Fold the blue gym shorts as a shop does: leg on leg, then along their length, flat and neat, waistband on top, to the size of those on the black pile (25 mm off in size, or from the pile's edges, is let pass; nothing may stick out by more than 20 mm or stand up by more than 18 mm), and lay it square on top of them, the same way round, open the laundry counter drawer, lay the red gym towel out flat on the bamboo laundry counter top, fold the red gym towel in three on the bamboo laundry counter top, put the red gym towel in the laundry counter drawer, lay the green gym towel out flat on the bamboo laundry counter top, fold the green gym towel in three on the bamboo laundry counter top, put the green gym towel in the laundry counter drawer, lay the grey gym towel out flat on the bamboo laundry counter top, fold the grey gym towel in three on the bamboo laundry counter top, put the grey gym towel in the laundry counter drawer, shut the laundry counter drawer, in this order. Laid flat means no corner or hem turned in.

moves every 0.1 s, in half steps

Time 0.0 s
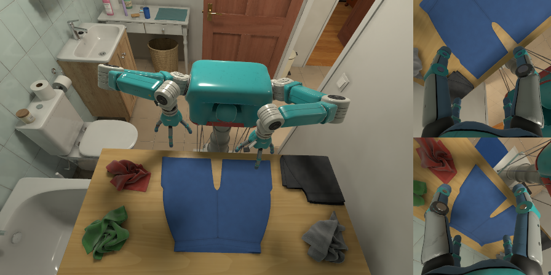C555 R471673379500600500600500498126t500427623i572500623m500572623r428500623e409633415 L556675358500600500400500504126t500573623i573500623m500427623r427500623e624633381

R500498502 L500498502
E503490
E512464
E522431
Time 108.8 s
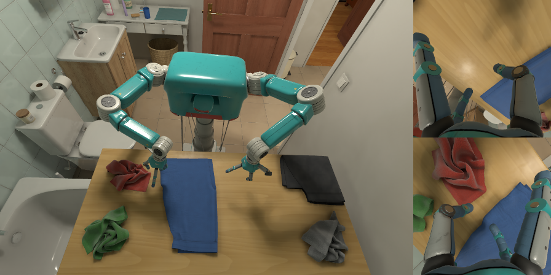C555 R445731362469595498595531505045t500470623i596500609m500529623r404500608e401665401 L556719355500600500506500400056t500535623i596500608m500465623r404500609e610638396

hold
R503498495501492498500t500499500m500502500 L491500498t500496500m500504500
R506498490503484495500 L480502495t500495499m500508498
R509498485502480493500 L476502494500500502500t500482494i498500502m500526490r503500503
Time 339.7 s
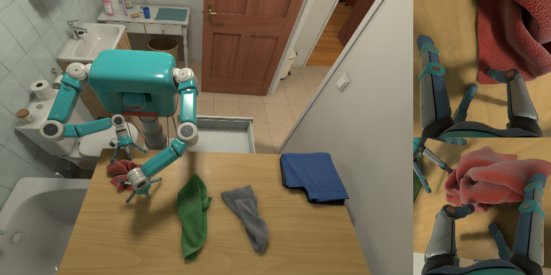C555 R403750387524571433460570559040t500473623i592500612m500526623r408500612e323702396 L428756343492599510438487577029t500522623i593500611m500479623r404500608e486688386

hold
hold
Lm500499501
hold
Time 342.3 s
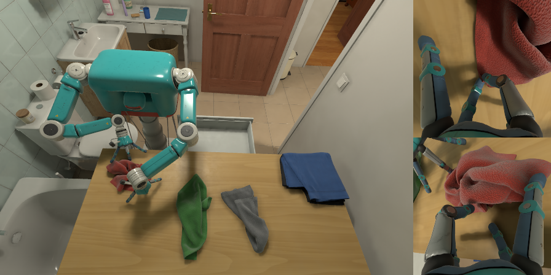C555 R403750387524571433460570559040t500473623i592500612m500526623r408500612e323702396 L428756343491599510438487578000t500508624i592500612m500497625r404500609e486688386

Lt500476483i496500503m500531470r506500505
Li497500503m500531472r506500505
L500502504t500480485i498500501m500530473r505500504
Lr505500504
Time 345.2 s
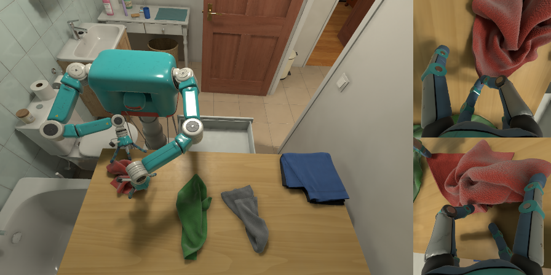C555 R403750387524571433460570559040t500473623i592500612m500526623r408500612e323702396 L430739343486599511424483563000t500505622i575500622m500497623r420500620e492680385

L512464500502474502500
L512464500502474504500
L512464500502472504500
L510464500502472502500
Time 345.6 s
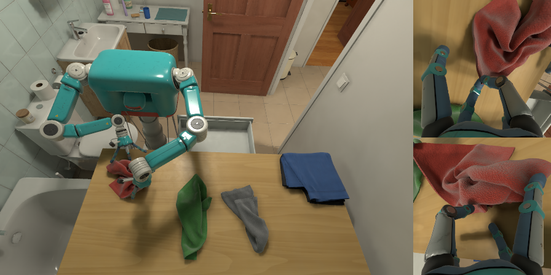C555 R403750387524571433460570559040t500473623i592500612m500526623r408500612e323702396 L432731342482598509413480545000t500505622i575500622m500497623r420500620e497677386

L508462502502474504500
L510462502502474506500
L510462502500474506500
L508464502500474506500
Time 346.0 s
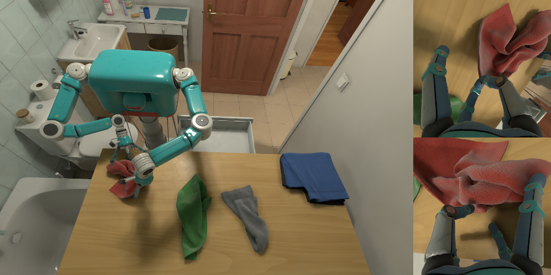C555 R403750387524571433460570559040t500473623i592500612m500526623r408500612e323702396 L434724342477597506407477527000t500505622i575500622m500497623r420500620e502673387

L508464502500474506500
L508464504500474506500
L508464504500474506500
L508466502500476506500
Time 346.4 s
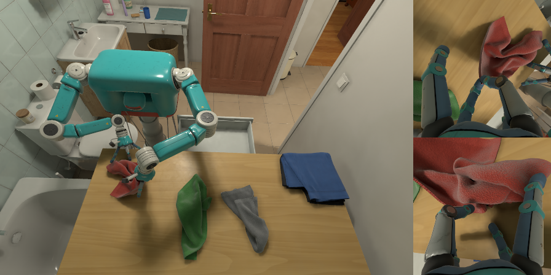C555 R403750387524571433460570559040t500473623i592500612m500526623r408500612e323702396 L436716342472596501404472508000t500505622i575500622m500497623r420500620e507670388

L508468502500478504500
L506470502502478504500
L506470502500478506500
L506472502500480506500
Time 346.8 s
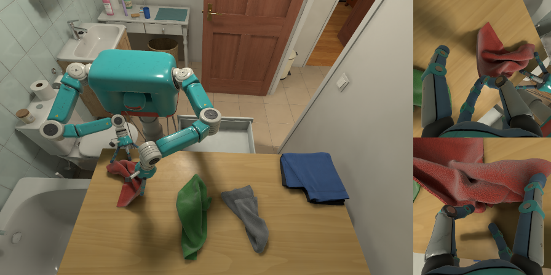C555 R403750387524571433460570559040t500473623i592500612m500526623r408500612e323702396 L437710342469595497405469491000t500505622i575500622m500497623r420500620e510667390

L506474502500482504500
L504476502500484504500
L502480502500486504500
L502486502500492502500
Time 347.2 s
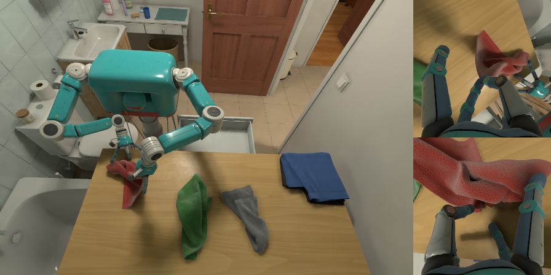C555 R403750387524571433460570559040t500473623i592500612m500526623r408500612e323702396 L438705342466594493408466480000t500505622i575500622m500497623r420500620e513665391

hold
hold
L500498502
hold
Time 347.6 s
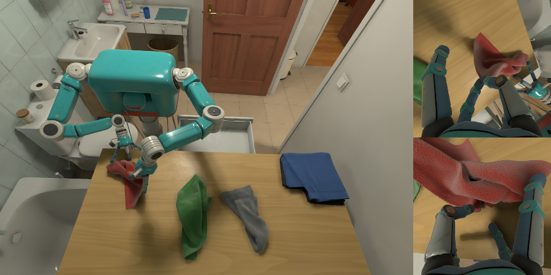C555 R403750387524571433460570559040t500473623i592500612m500526623r408500612e323702396 L438705342466594492409466479000t500505622i575500622m500497623r419500620e513665391

hold
hold
hold
hold
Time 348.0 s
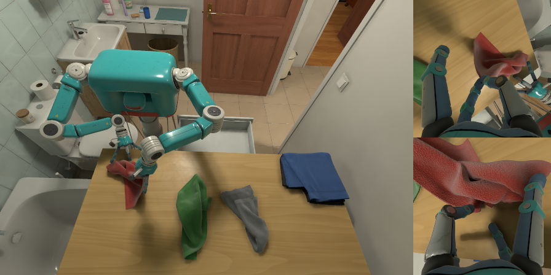C555 R403750387524571433460570559040t500473623i592500612m500526623r408500612e323702396 L438705342466594492409466479000t500505622i575500622m500497623r419500620e513665391

hold
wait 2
L502486506500496502500
L506476512498492504500
L508468514498492506500
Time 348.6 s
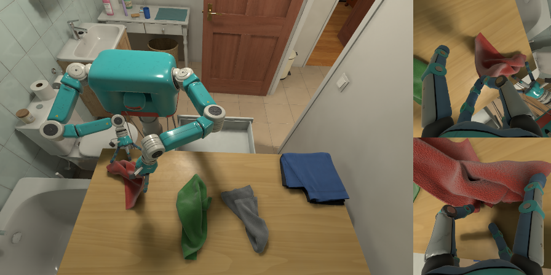C555 R403750387524571433460570559040t500473623i592500612m500526623r408500612e323702396 L439703343465593491410464476000t500505622i575500622m500497623r419500620e514664392

L508466516498492506500
L506464516498490506500
L504462516496490508500
L504460518496490508500
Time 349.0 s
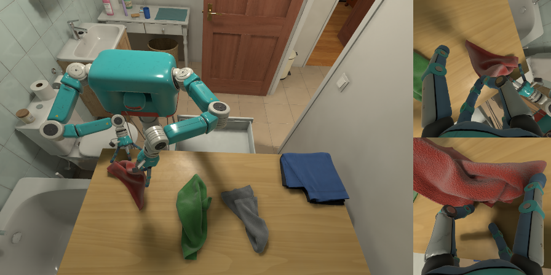C555 R403750387524571433460570559040t500473623i592500612m500526623r408500612e323702396 L440696346461591487414459471000t500505622i575500622m500497623r419500620e519662395

L505460520498490508500
L505458520498488508500
L502458518496488508500
L500458518496488508500
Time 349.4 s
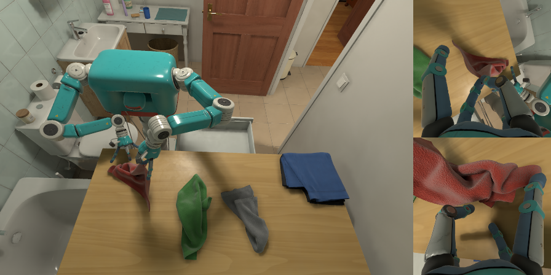C555 R403750387524571433460570559040t500473623i592500612m500526623r408500612e323702396 L441687349457588481419453465000t500505622i575500622m500497623r419500620e523658398

L498458518496488510500
L499458520494488510500
L499460520494488508500
L498464516496488508500
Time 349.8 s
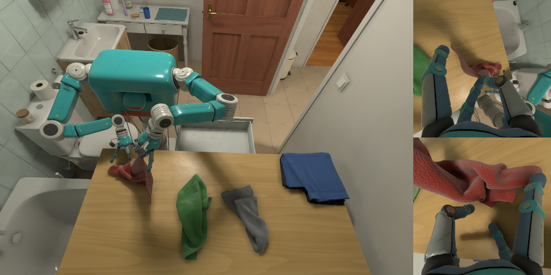C555 R403750387524571433460570559040t500473623i592500612m500526623r408500612e323702396 L441679353453585474426447459000t500505622i575500622m500497623r419500620e526655401

L496468514496490508500
L496470514496492506500
L496472512496492506500
L498482508
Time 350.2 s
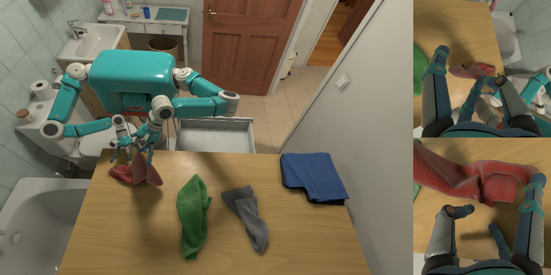C555 R403750387524571433460570559040t500473623i592500612m500526623r408500612e323702396 L440672355451581468432442456000t500505622i575500622m500497623r419500620e528653403

hold
hold
L500498502
hold
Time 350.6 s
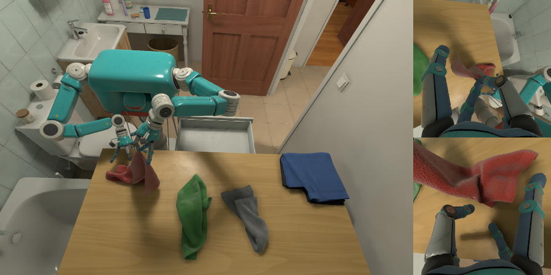C555 R403750387524571433460570559040t500473623i592500612m500526623r408500612e323702396 L440672356451581468432441456000t500505622i575500622m500497623r419500620e528652403

hold
hold
hold
hold
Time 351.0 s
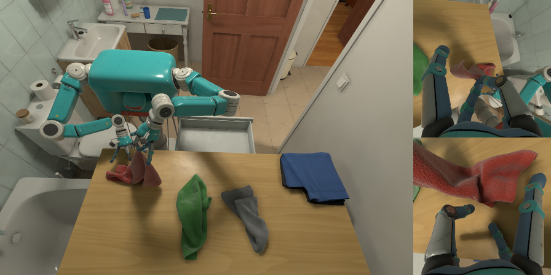C555 R403750387524571433460570559040t500473623i592500612m500526623r408500612e323702396 L440672356451581468432441456000t500505622i575500622m500497623r419500620e528652403

hold
hold
hold
hold
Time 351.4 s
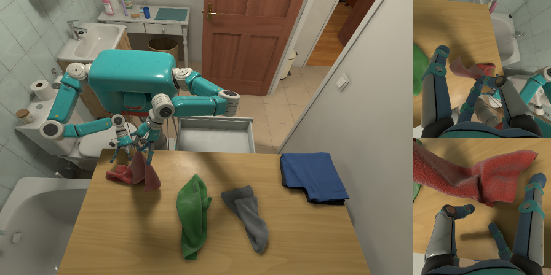C555 R403750387524571433460570559040t500473623i592500612m500526623r408500612e323702396 L440672356451581468432441456000t500505622i575500622m500497623r419500620e528652403

hold
hold
hold
hold
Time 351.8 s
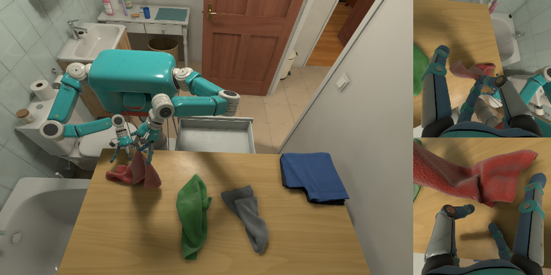C555 R403750387524571433460570559040t500473623i592500612m500526623r408500612e323702396 L440672356451581468432441456000t500505622i575500622m500497623r418500620e528652403

hold
hold
hold
hold
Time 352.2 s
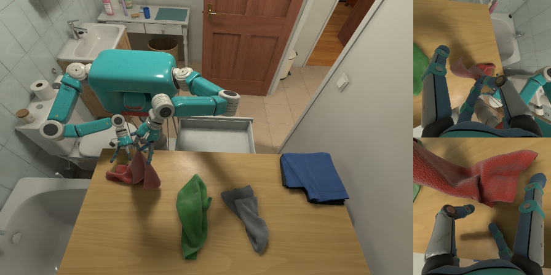C555 R403750387524571433460570559040t500473623i592500612m500526623r408500612e323702396 L440672356451581468432441456000t500505622i575500622m500497623r418500620e528652403

hold
hold
hold
hold
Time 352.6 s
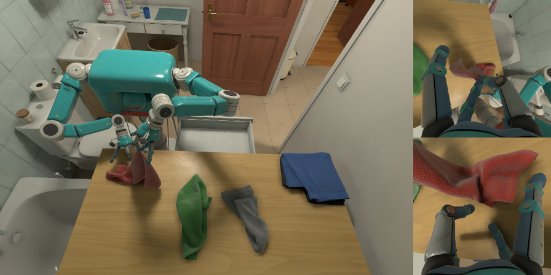C555 R403750387524571433460570559040t500473623i592500612m500526623r408500612e323702396 L440672356451581468432441456000t500505622i575500622m500497623r418500620e528652403

hold
hold
hold
hold
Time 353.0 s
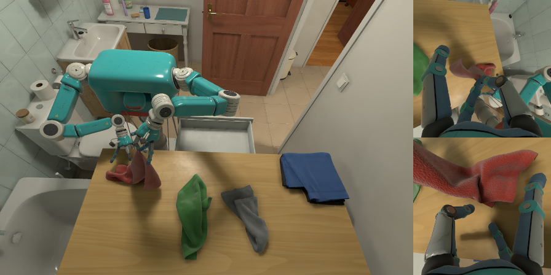C555 R403750387524571433460570559040t500473623i592500612m500526623r408500612e323702396 L440672356451581468432441456000t500505622i575500622m500497623r418500619e528652403

hold
hold
hold
hold
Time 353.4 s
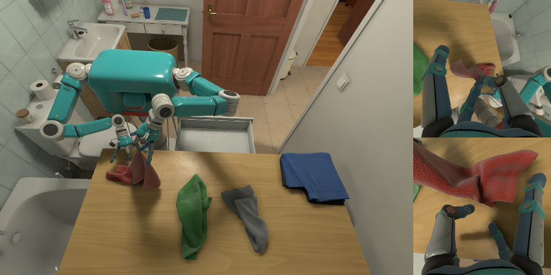C555 R403750387524571433460570559040t500473623i592500612m500526623r408500612e323702396 L440672356451581468432441456000t500505622i575500622m500497623r418500619e528652403

hold
hold
hold
hold
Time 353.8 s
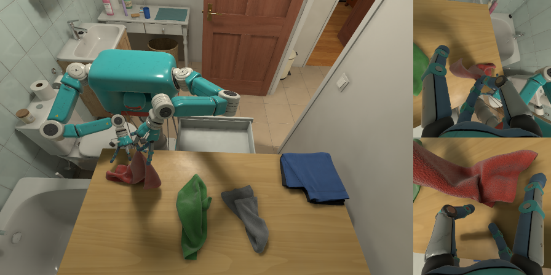C555 R403750387524571433460570559040t500473623i592500612m500526623r408500612e323702396 L440672356451581468432441456000t500505622i575500622m500497623r418500619e528652403

hold
hold
hold
hold
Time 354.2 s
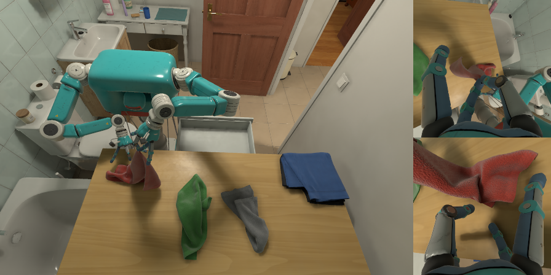C555 R403750387524571433460570559040t500473623i592500612m500526623r408500612e323702396 L440672356451581468432441456000t500505622i575500622m500497623r418500619e528652403

hold
hold
hold
R500492502502498500500 L500494502498504496500
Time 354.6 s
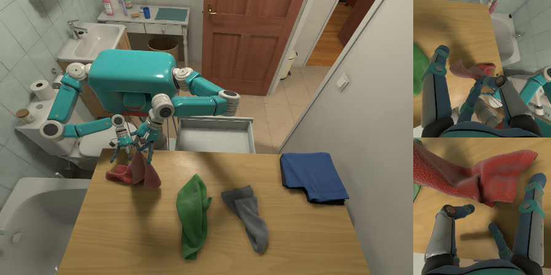C555 R403750387524571433460570559040t500473623i592500612m500526623r408500612e323702396 L440672356451581468432441456000t500505622i575500622m500497623r417500619e528652403

R498488502502498498500 L498490500496510492500
R496486502502500498500 L498488498494514490500
R496486502502500498500 L498488498494514490500
R496486502504500498500 L498488498494514490500
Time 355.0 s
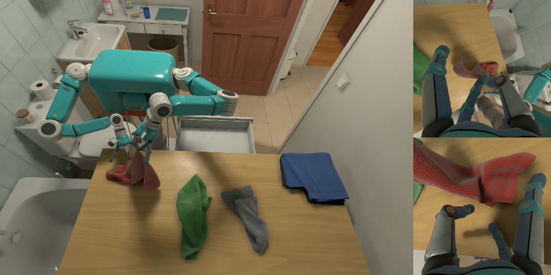C555 R402748388526571435460569560040t500473623i592500612m500526623r408500612e321700395 L440670355454583469425445464000t500505622i575500622m500497623r417500619e526651402

R496486502 L498488498494514490500
R494484502502500498500 L498488498494516488500
R494484504504500498500 L500486498492518488500
R492484502504500498500 L498486498492518488500
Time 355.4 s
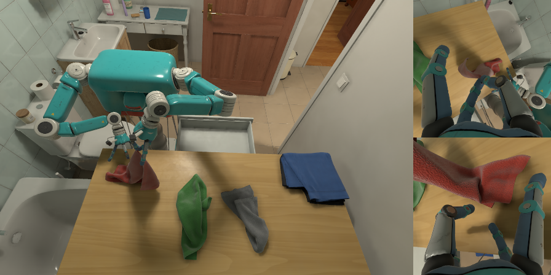C555 R401745388527573437461568562040t500473623i592500612m500526623r408500612e319698395 L439668354457585470417450477000t500505622i575500622m500497623r417500619e523650400

R490482502504498498500 L498486500492518488500
R490482502504498498500 L498486498492518486500
R490482502504500498500 L498484498492518486500
R490482502504500498500 L498484498492520486500
